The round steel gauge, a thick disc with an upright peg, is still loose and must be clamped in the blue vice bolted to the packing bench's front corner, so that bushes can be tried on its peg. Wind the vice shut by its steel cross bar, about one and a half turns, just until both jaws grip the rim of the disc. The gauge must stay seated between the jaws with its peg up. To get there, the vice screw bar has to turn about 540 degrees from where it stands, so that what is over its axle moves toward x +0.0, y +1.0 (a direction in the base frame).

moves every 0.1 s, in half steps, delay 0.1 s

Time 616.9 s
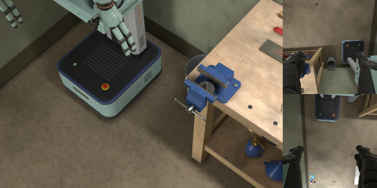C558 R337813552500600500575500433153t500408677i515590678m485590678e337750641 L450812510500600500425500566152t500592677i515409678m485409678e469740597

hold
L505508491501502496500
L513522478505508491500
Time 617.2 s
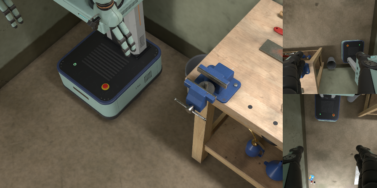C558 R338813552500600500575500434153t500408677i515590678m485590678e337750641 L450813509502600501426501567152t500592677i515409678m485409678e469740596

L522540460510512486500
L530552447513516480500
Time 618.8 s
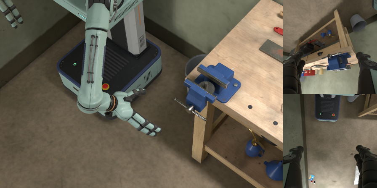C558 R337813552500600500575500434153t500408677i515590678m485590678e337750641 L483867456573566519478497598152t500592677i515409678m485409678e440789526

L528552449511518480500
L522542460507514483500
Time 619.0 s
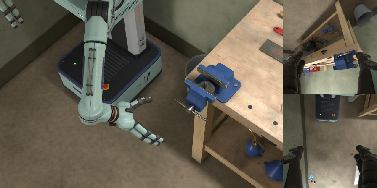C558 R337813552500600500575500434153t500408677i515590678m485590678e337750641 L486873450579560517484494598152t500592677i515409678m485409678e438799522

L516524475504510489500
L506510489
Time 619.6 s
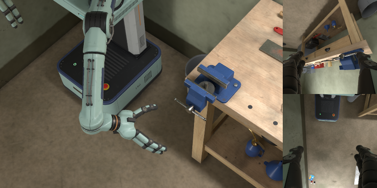C558 R337813552500600500575500434153t500408677i515590678m485590678e337750641 L488876447582555514488492599152t500592677i515409678m485409678e437805520

L535542502506510489500e513522492
L554564508511514482500
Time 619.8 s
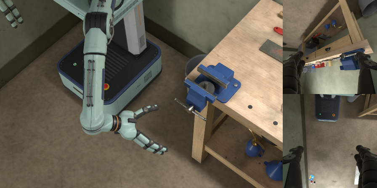C558 R337813552500600500575500434153t500408677i515590678m485590678e337750641 L491880447584552513490490599152t500592677i515409678m485409678e438807519

L563570512513518478500
L560566523516520475500
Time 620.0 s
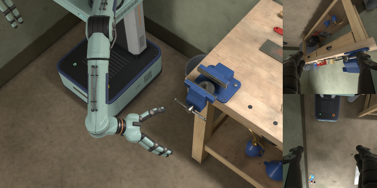C558 R338813552500600500575500434153t500408677i515590678m485590678e337750641 L498887448589545510496486599152t500592677i515409678m485409678e439811518

L553554530516522475500
L542534536513518480500
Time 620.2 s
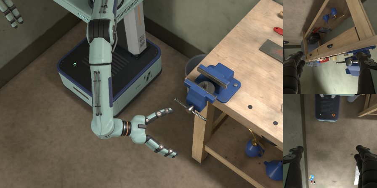C558 R337813552500600500575500434153t500408677i515590678m485590678e337750641 L504893451593536506502480598152t500592677i515409678m485409678e439813517

L534512537510514484500
L520486533
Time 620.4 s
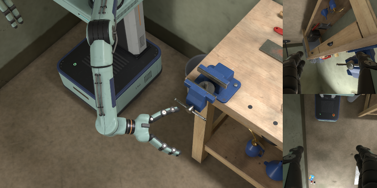C558 R337813552500600500575500434153t500408677i515590678m485590678e337750641 L509894456596529501506476597152t500592677i515409678m485409678e438812517

L506466527502502498500
L496452513
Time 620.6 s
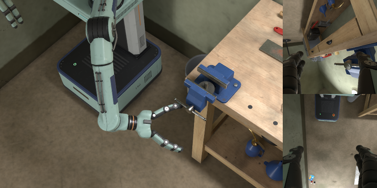C558 R338813552500600500575500434153t500408677i515590678m485590678e337750641 L509890458596529500507476597152t500591677i515409678m485409678e438807519

L495446505e504456514
L505436493e510462513
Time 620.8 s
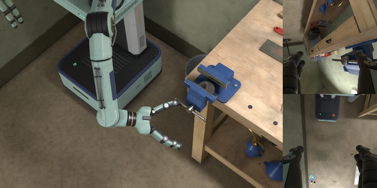C558 R337813552500600500575500434153t500408677i515590678m485590678e337750641 L508886458596529500507477597152t500590677i515409678m485409678e439803520

L514432484t500502499
L531436467
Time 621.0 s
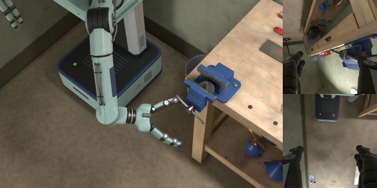C558 R338813552500600500575500434153t500408677i515590678m485590678e337750641 L510880457596529501506477597152t500591677i515409678m485409678e440799521

L545446454t500502499
L558470444
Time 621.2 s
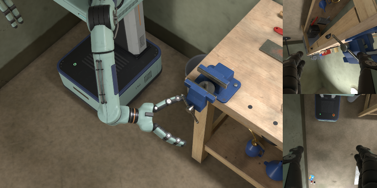C558 R337813552500600500575500434153t500408677i515590678m485590678e337750641 L514874452596529501506477597152t500596675i515409678m485409678e442799521

L565496441t500497502
L562528445t500494503
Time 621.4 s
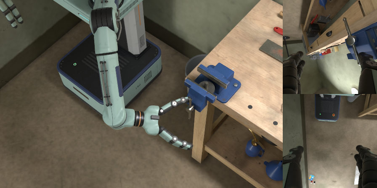C558 R337813552500600500575500434153t500408677i515590678m485590678e337750641 L520873446596529502505477597152t500600673i515409678m485409678e445805519

L555552455t500490505
L542576469t500487506
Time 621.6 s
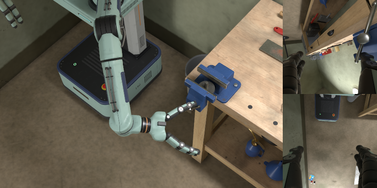C558 R337813552500600500575500434153t500408677i515590678m485590678e337750641 L526877442596529503504476597152t500601673i515409678m485409678e448815517

L526590486t500486506
L503596506t500485506
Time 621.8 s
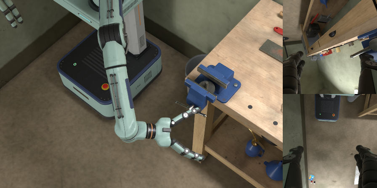C558 R337813552500600500575500434153t500408677i515590678m485590678e337750641 L529885440596528503504474597152t500598674i515409678m485409678e449824516

L482592525t500485506e493520497
L458576543t500490504e484484503
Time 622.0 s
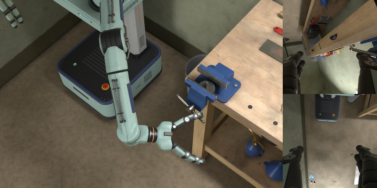C558 R338813552500600500575500434153t500408677i515590678m485590678e337750641 L528893442596528502506474596152t500586679i515409678m485409678e449826515

L444552556
L437520563t500504499
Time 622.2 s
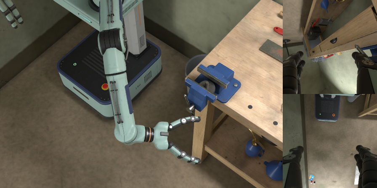C558 R337813552500600500575500433153t500408677i515590678m485590678e337750641 L521899448596528500507475596145t500577682i515409678m485409678e446823515

L438492565t500509497
L444462558t500514495
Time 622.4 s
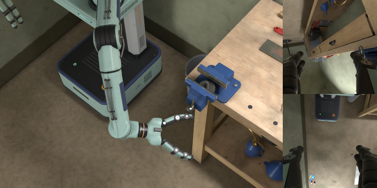C558 R337813552500600500575500433153t500408677i515590678m485590678e337750641 L516898453596528499508475597144t500576682i515409678m485409678e442816516

L453440548t500517494
L472422529t500520492
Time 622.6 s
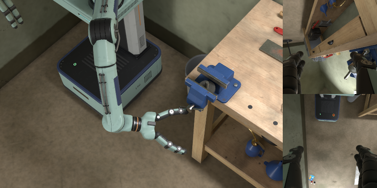C558 R338813552500600500575500433153t500408677i515590678m485590678e337750641 L511893457596529499508476597145t500577682i515409678m485409678e439807519

L490414512t500522491
L515414490t500522491e513456516
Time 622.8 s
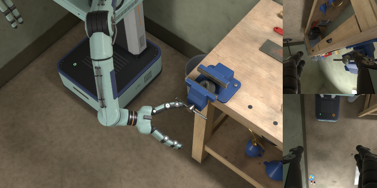C558 R338813552500600500575500434153t500408677i515590678m485590678e337750641 L509884458596529500507477597152t500589678i515409678m485409678e439800521

L530422471t500515493
L544446458t500506497
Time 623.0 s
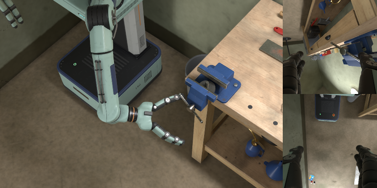C558 R338813552500600500575500434153t500408677i515590678m485590678e337750641 L513876456596529501506477597152t500602672i515409678m485409678e441797522

L549468452t500499500
L547490454t500495503
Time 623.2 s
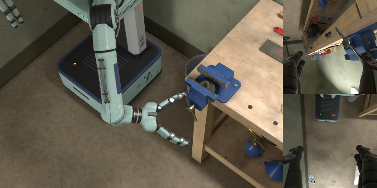C558 R337813552500600500575500434153t500408677i515590678m485590678e337750641 L518872451596529502505477597152t500605670i515409678m485409678e443800521

L542504459t500491505
L535516468t500488506
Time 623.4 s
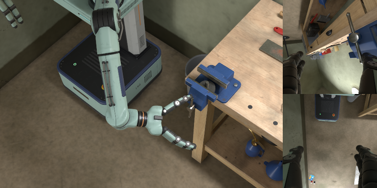C558 R337813552500600500575500434153t500408677i515590678m485590678e337749641 L522872447596529502505476597152t500605670i515409678m485409678e445804520

L530520473t500486507
L524524476t500485508
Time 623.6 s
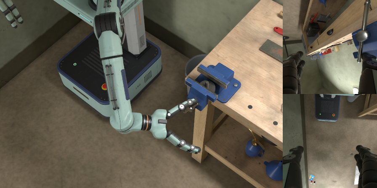C558 R337813552500600500575500434153t500408677i515590678m485590678e337749641 L525873444596529502505476597152t500602672i515409678m485409678e447809518

L521526478t500484507
L517528481t500483508
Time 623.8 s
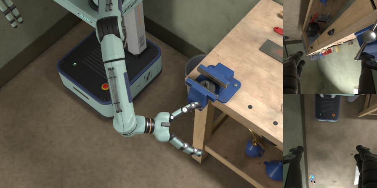C558 R337813553500600500575500434153t500408677i515590678m485590678e337749641 L527875442596528503505475597152t500601672i515409678m485409678e448813517

L516528483t500481508
L512524486t500478510
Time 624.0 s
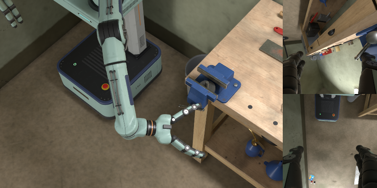C558 R337813553500600500575500433153t500408677i515590678m485590678e337749641 L528877441596528504504474597152t500604671i515409678m485409678e449817516

Lt500474511
L507518491t500471512
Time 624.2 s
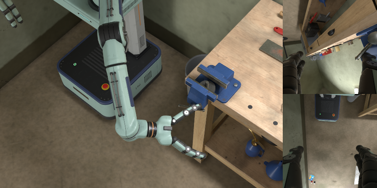C558 R337813553500600500575500433153t500408677i515590678m485590678e337749641 L529877441596528504503473596152t500604670i515409678m485409678e449819516

Lt500468512
Lt500466513
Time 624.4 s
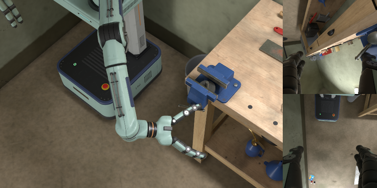C558 R337813553500600500575500434153t500408677i515590678m485590678e337750641 L529877441596528505503473596152t500603671i515409678m485409678e449819516

L497508494t500464513
L484490503t500463513
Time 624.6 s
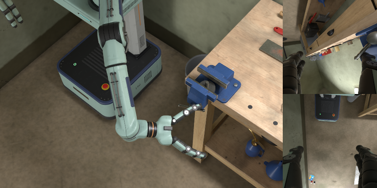C558 R337813553500600500575500434153t500408677i515590678m485590678e337750641 L529877442596528505503473596152t500600673i515409678m485409678e449818516

L468480503t500463512
L454484491t500468509
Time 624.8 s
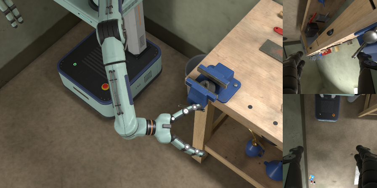C558 R338813553500600500575500434153t500408677i515590678m485590678e337750641 L526874443596528503504474596151t500583680i515409678m485409678e447812518

L441494483
L428490479t500510498
